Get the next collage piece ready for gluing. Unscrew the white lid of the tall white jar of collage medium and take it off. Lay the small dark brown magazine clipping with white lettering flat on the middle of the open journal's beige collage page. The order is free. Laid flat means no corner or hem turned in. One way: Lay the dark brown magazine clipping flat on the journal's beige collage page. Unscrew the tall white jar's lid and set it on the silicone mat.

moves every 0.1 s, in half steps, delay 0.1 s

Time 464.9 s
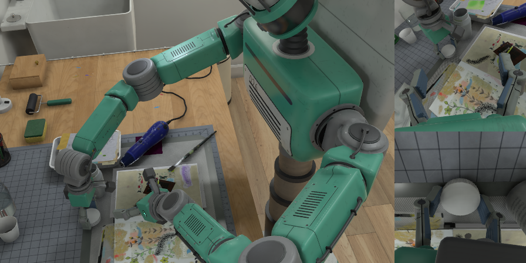C540 R408770478500600501511499599057e451699549 L448732459438550561570499572105e525671363

hold
hold
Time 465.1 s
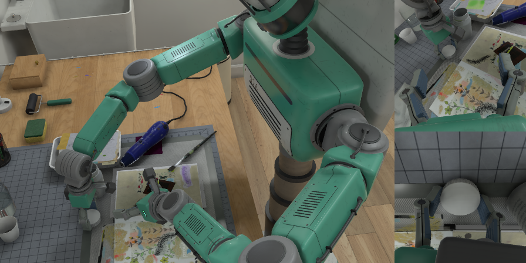C540 R408770478500600500511500599057e451699549 L448732459438550560570500572105e525671363

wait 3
L500498504
hold
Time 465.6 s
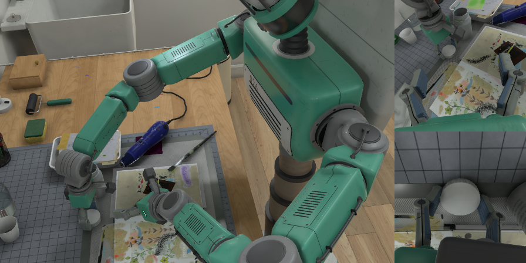C540 R408770478500600500511500599057e451699549 L448732459438550560570500572105e525671363

hold
hold
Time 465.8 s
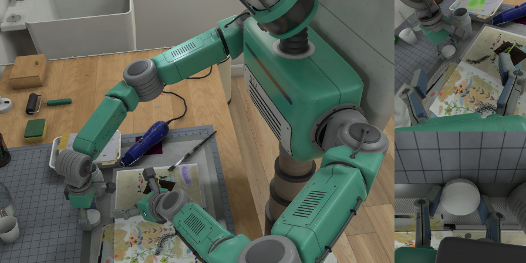C540 R408770478500600500511500599057e451699549 L448733460438550560570500572105e525671363

R504500503500500500520
hold
hold
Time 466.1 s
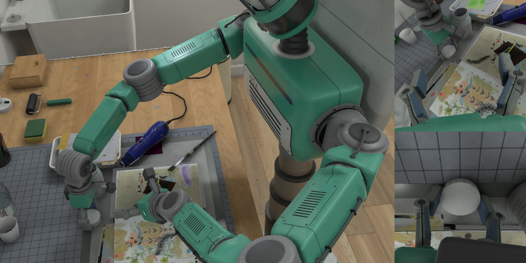C540 R408770478500600500511500599057e451699549 L448733460438550560570500572105e525671363

hold
hold
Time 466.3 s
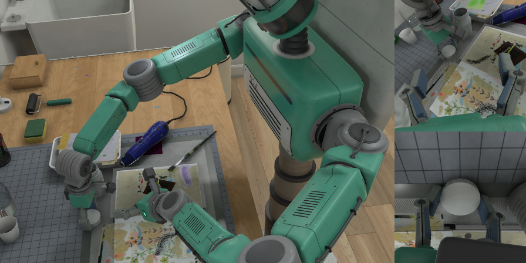C540 R408771478500600500511500599063e451699549 L448733460438550560570500572105e525671363

R501496502
R501490502
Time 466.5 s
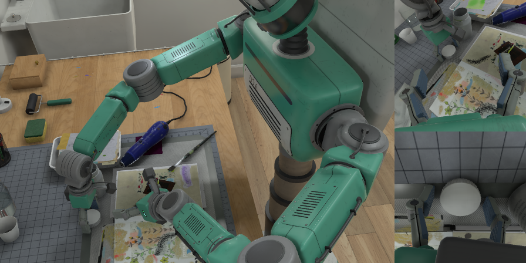C540 R408771478500600500511500599078e451699549 L448733460438550560570500572105e525671363

R502480504
R502462504
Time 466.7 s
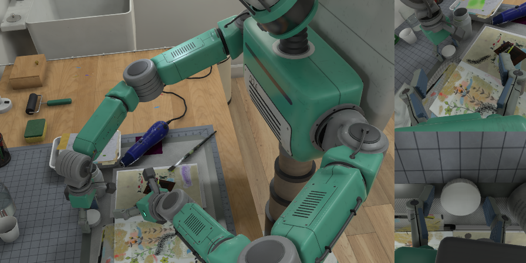C540 R408770478500600500511500599078e451698550 L448733460438550560570500572105e525671363

R502442504
R503420501
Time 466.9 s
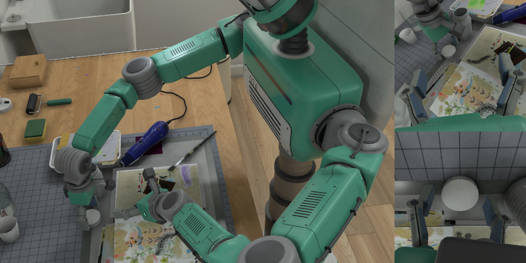C540 R408764478500600500511500599078e450696551 L448733460438550560570500572105e525671363

R503402501
R507394506499500503500e488460517
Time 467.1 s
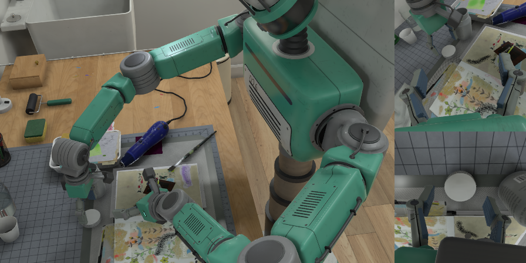C540 R408755477500600500511500599078e448691552 L448733460438550560570500572105e525671363

R515398513495500504500e486462535
R531410523492500511500e483468559
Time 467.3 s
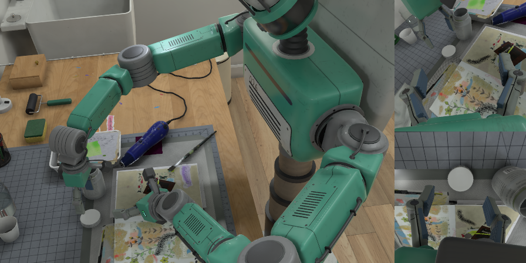C540 R409745478498600499511501599078e447687556 L448733460438550560570500572105e525671363

R549422534486500518500
R567438544482500522500
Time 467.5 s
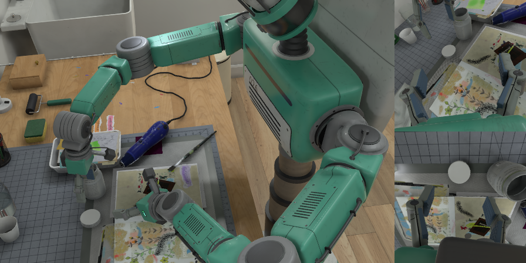C540 R412738480494600496511504599078e446685560 L448733460438550560570500572105e525671363

R571450548479500525500
R563462541482500522500
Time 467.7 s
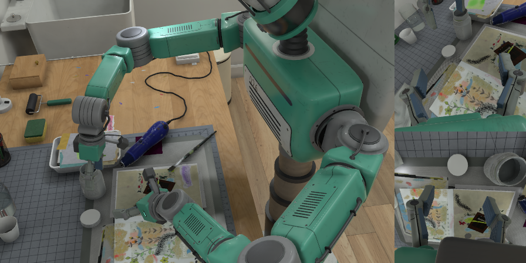C540 R421731486483598487510515598078e444682577 L448732460438550560570500572105e525671363

R547474529487500515500
R528484518493500508500
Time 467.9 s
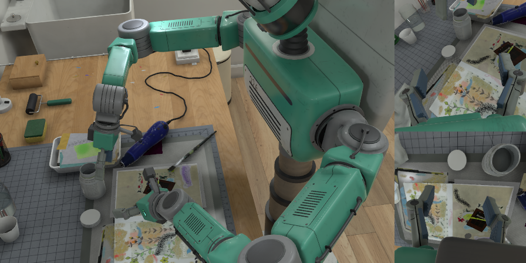C540 R426728489477596482509520598078e444681583 L448732460438550560570500572105e525671363

hold
hold
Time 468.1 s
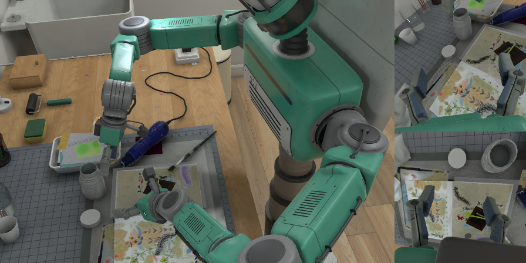C540 R427728490475595481508522597078e445681585 L448733460438550560570500572105e525671363

hold
hold
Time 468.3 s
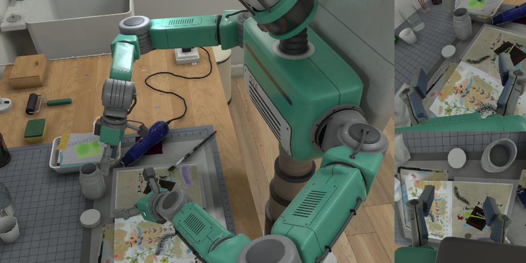C540 R427728490475595481508522597078e445681585 L448733460438550560570500572105e525671363

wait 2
R502498504
hold
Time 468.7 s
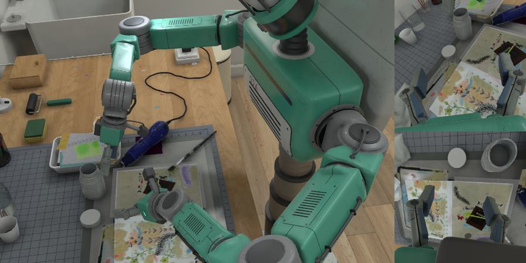C540 R427728490476595481508522597078e445681585 L448733460438550560570500572105e525671363

hold
hold
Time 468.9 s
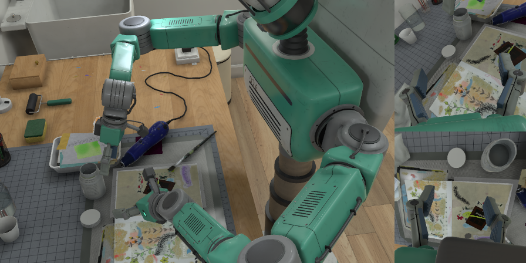C540 R427728490476595481508522597078e445681585 L448733460438550560570500572105e525671363

hold
hold
